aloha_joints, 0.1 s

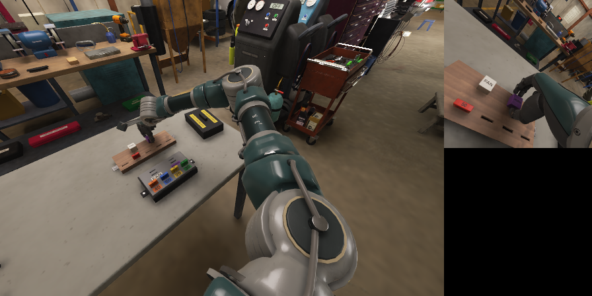R joints 97 53 -117 81 -117 41 -123, 678 -328 42, 6 -1 -100, 98 -19 6, 34, tips 15 22 125, 24 72 126, 7 71 126, -10 41 66, -21 39 60. Torso joints 658. Base. Camera 100 -71 540, 39 -57 -72, -82 -57 0
[1.701, 0.931, -2.039, 1.411, -2.046, 0.722, -2.150, 0.35, 0.015, 0.022, 0.125, 0.024, 0.072, 0.126, 0.007, 0.071, 0.126, -0.010, 0.041, 0.066, -0.021, 0.039, 0.060, 0.658, 0.000, 0.000, 0.000]

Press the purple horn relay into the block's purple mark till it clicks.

[1.700, 0.930, -2.039, 1.410, -2.047, 0.722, -2.148, 0.36, 0.015, 0.023, 0.125, 0.024, 0.072, 0.126, 0.007, 0.072, 0.126, -0.010, 0.040, 0.065, -0.021, 0.039, 0.060, 0.658, 0.000, 0.000, 0.000]
